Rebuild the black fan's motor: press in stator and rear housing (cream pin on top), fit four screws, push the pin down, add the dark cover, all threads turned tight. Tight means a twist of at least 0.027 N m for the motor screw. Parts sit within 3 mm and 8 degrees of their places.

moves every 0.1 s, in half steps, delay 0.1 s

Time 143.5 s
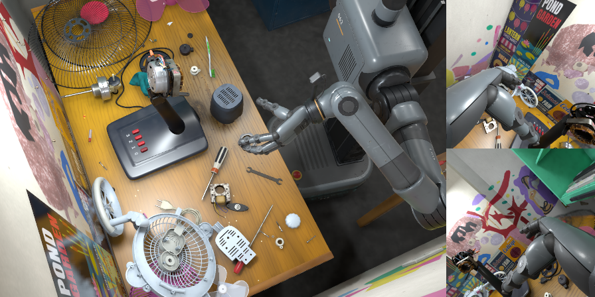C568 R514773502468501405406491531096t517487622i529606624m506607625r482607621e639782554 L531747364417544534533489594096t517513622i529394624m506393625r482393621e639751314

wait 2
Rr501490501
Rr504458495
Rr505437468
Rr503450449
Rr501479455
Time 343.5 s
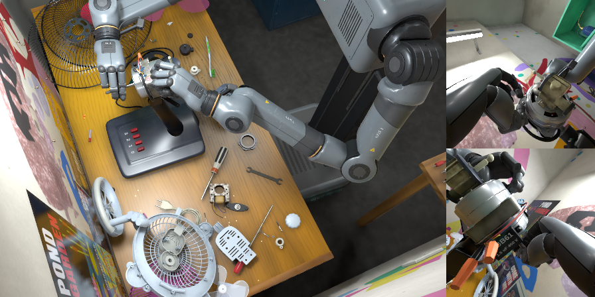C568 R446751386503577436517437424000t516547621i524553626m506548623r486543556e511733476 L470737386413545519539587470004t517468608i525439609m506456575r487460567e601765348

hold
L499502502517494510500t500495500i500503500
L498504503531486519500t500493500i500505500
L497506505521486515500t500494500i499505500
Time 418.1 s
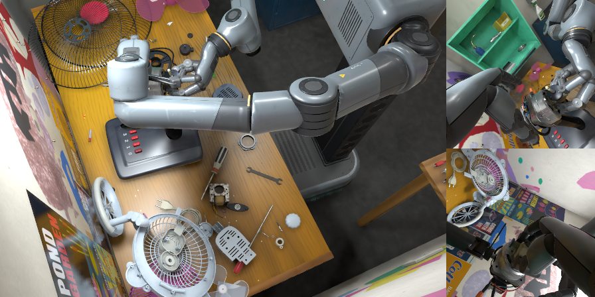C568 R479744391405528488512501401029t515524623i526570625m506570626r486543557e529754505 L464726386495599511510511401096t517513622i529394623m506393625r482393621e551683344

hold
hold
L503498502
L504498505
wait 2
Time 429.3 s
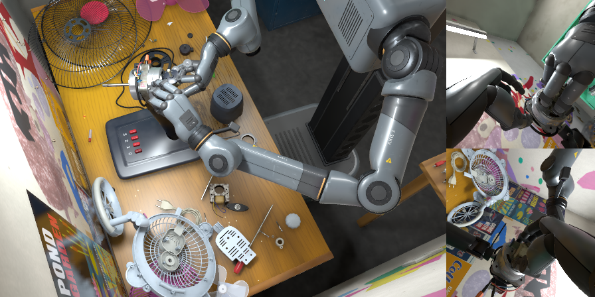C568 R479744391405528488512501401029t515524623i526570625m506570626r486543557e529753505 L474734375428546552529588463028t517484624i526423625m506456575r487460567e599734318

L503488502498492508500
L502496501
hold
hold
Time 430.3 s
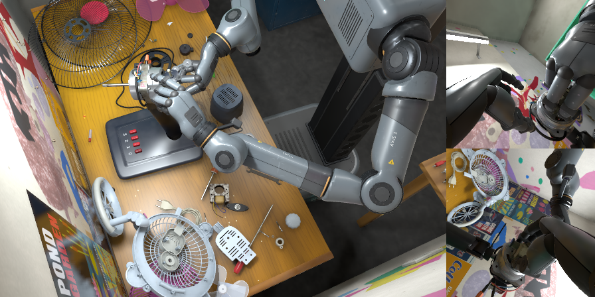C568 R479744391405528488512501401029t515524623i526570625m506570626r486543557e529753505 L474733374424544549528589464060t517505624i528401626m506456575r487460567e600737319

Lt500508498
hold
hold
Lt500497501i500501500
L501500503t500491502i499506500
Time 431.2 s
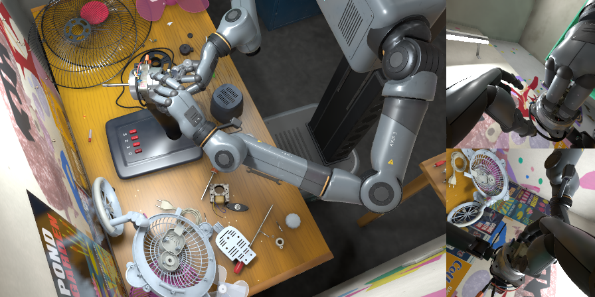C568 R479744391405528488512501401029t515524623i526570625m506570626r486543557e529753505 L474733375424544549528589464049t517499623i527411625m506456575r487460567e600737319

L500502504t500488485i499511485
Lt500490489i499509491
Lt500490495i499510497
L499500502t500490498i499510499
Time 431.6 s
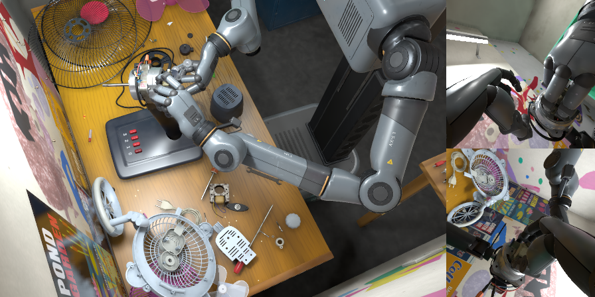C568 R479744391405528488512501401029t515524623i526570625m506570626r486543557e529753505 L474733375424544549528589464027t517484609i527425609m506456575r487460567e599737320

Lt501488499i499512499
L500500504t500491500i499505500
Li499505500
L501500503t500496500
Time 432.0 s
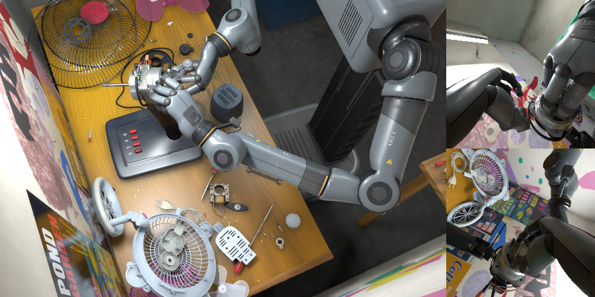C568 R479744391405528488512501401029t515524623i526570625m506570626r486543557e529753505 L473733376424543549528589464008t517471608i525437609m506456575r487460567e599738320

L501502503t501499498i499508497m500500499r500500499
L500502504t500503500i500501500m500500499r500499500
Lt500499500m500499500r500500501
L498500503t501490496i499508496m500500499r500500499
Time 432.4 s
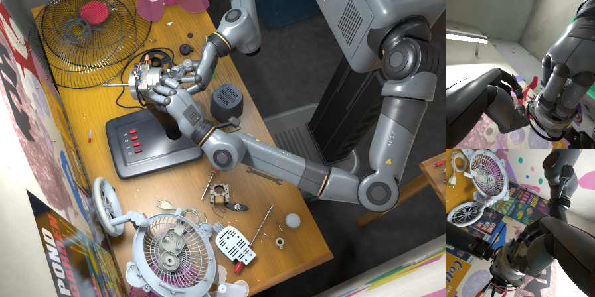C568 R479744391405528488512501401029t515524623i526570625m506570626r486543557e529753505 L473734376424543549528589464005t517470607i525441608m506456574r487459566e599738320

L497502505t500499500i500499500m500500501r500501500
L493504508t499501501
L490504508t499503502r500500501
L490504508t500501501i500498501
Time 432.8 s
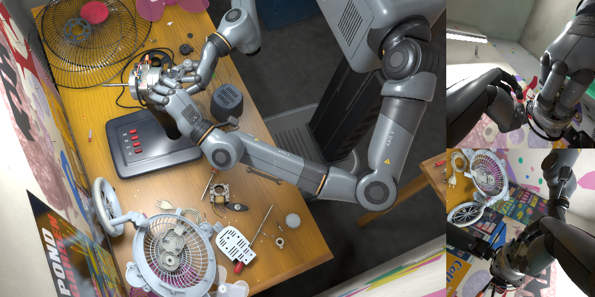C568 R479744391405528488512501401029t515524623i526570625m506570626r486543557e529753505 L472735377424544549528589464003t517467607i525441608m506456575r487460567e597739321

L490504508
L491504506
L493504508
L492504509
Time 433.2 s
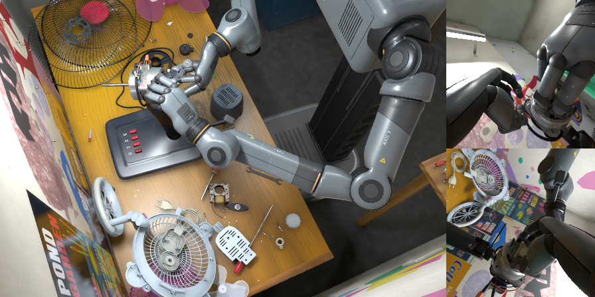C568 R479744391405528488512501401029t515524623i526570625m506570626r486543557e529753505 L469736378424544549528589464004t517468608i525440609m506456575r487460567e595739322

L490504508
L491506506
L491506506
L492504509
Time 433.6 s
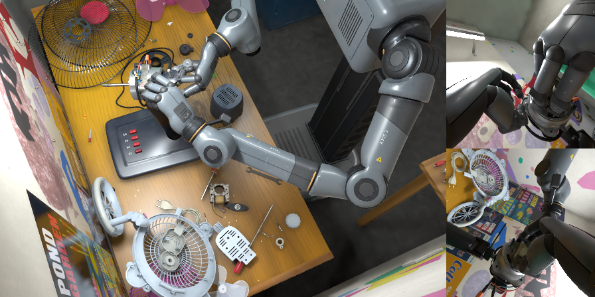C568 R479744391405528488512501401029t515524623i526570625m506570626r486543557e529753505 L467737380424544549528589464004t517468608i525440609m506456575r487460567e593740324

hold
hold
hold
hold
L498500503501498503500
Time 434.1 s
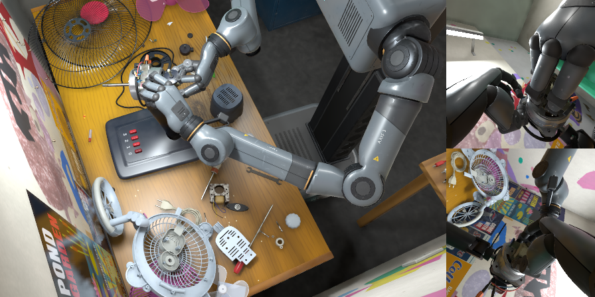C568 R479744391405528488512501401029t515524623i526570625m506570626r486543557e529753505 L466738381424544549528589463004t517468608i525440609m506456575r487460567e592741324

L495500504502496504500
L497500505
hold
hold
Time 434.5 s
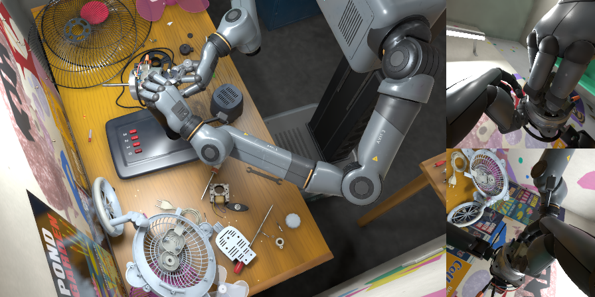C568 R479744391405528489512501401029t515524623i526570625m506570626r486543557e529753505 L466738381423542548527590465004t518468607i525440609m506456575r487460567e592743326

L499500506504496505500t500495500i500505500
L499502506506492509500
R502498504 L498502508504492509500i500505500
L496498507500492507500t500496500i499505500
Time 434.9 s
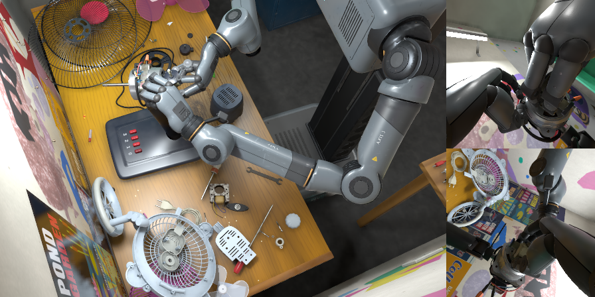C568 R479744391405528489512501401029t515524623i526570625m506570626r486543557e529753505 L466738381420538546525592469000t517466607i525444609m506456575r487460567e593749330

L496498507i500500501
R502500504 Li500499500
Lt500496500
hold
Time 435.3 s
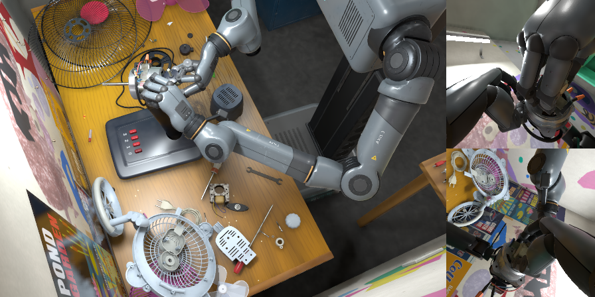C568 R479744391405528489512501401029t516524623i526570625m506570626r486543557e529753505 L466738381417536544524592469000t517464607i525444609m506456575r487460567e594750331

hold
Lt500496501
Lt500501500i500501499
Lt501496498i500507497m500500498r500500498
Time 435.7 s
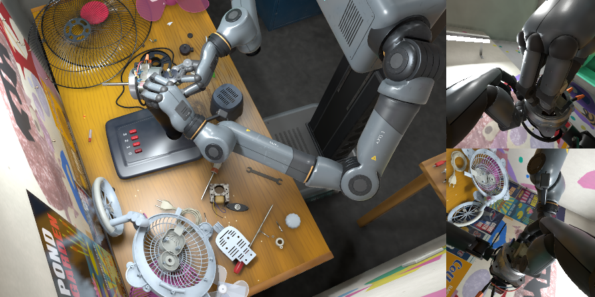C568 R479744391405528489512501401029t516524623i526570625m506570626r486543557e529753505 L466738381417536544524592469000t517461607i525444609m506456575r487460567e594750331

R503500502 L495498504497500501500t502490494i499512493m500500497r500500497
R503500502 L497498505483502501500t503485492i499515490m500500497r500500497
L496498507467506501500m500500497r500500497
L499500506461506499500t503488494i499513491m500500497r500500497
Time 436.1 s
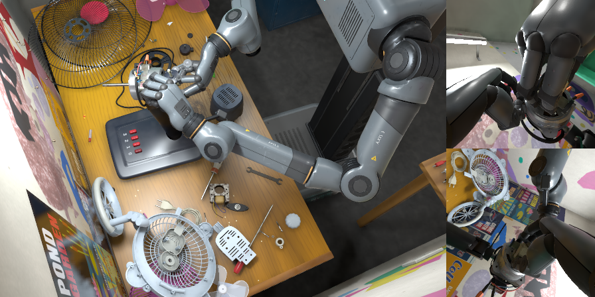C568 R479744391405528489512501401029t516524623i526570625m506570626r486543557e529753505 L465737381418540541522588458000t516457604i524449607m506456572r487460564e592745327

L499502506458506500500m500500497r500500497
L499502506458506500500i499513492m500500497r500500497
L499502506458506500500t504489494m500500497r500500497
L499504506460506501500m500500497
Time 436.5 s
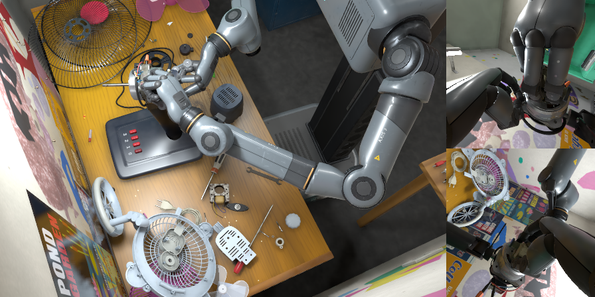C568 R479744391405528489512501401029t516524623i526570625m506570626r486543557e529753505 L465737382419550531519572433000t515456605i524449607m506456568r487460560e589731320

L500504504462506500500t505488494i499513491m500500497r500499498
L499504502475504499500m500500497
Lt505489494m500499498r500499499
Lr500499499
